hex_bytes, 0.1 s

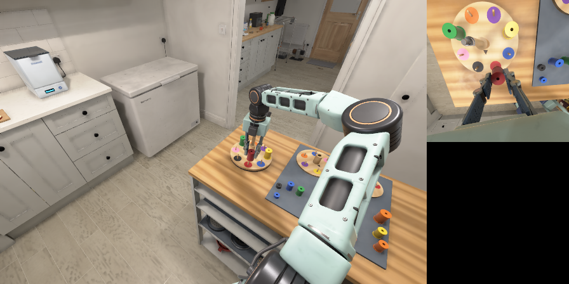R 173 588 613, 1 100 -1, 88 -1 -47, 32. Base. Camera 1581, 0 65 76, 100 0 0

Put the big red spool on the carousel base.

80E7E7810800800800CE5800800800
